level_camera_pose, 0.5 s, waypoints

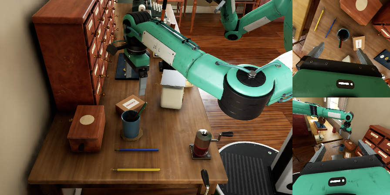R 241 268 996, -54 23 -81, -82 -37 44, 110. L -31 464 690, -5 100 -3, -42 0 91, 110. Camera 723, 1 61 79, 100 -2 0
R560567499446523419418463544110 L492616422495600497458500591110

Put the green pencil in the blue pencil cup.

L492615422494600497458500591110
